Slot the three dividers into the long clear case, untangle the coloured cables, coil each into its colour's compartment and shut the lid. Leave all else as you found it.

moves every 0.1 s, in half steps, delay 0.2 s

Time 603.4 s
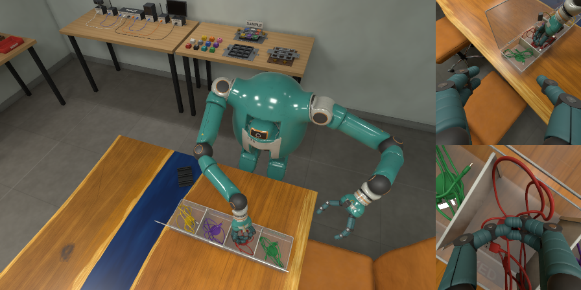C548 R514808378510595470405500470000t500495628i512503630m488503630e471745459 L596754371435571472460500592097t500558645i512444646m488443647e676731447

R503486508504488501500
R500476503501496501500
R499470499
R500470497
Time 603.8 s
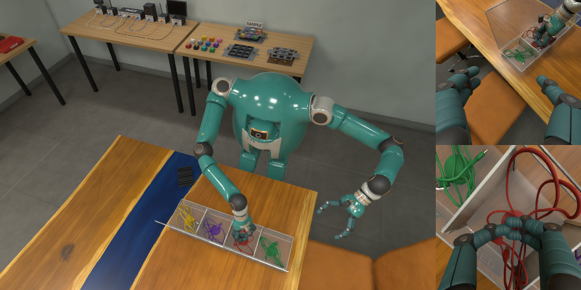C548 R515806380512596475409500459000t500495628i512503630m488503630e471743458 L596754371435571472460500592097t500558645i512444646m488443647e676731447

R499462496496506499500e489496500
R497454494490510496500t500499500i500500501m500501500
R494448494487514496500 L500500500
R494442492487516496500i500499500
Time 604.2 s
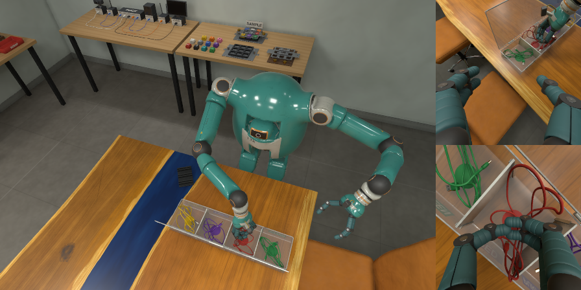C548 R515798379512595472408500461000t500495628i512503630m488503630e468742458 L597755371435571472460500592097t500558645i512444646m488443647e676731447

R496450493489512495500t500501499i500499499m500499499
R497464494491508494500
R497480497496506499500
hold
